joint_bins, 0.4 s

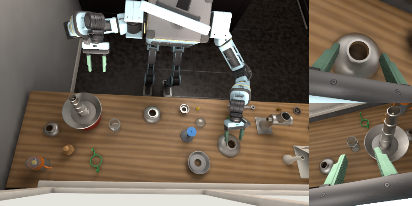R joints 116 76 -30 123 -96 100 38, 458 -397 1160, 75 2 -67, 3 -100 0, 55. L joints 81 42 -35 93 -150 74 38, 706 365 879, 74 11 -66, 17 -99 2, 80. Torso joints 327. Base. Camera 943 -190 2013, -36 7 -93, -2 100 9

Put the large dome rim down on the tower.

128 128 128 128 128 128 128 127 130 119 124 104 124 111 121 185 128 128 128 128
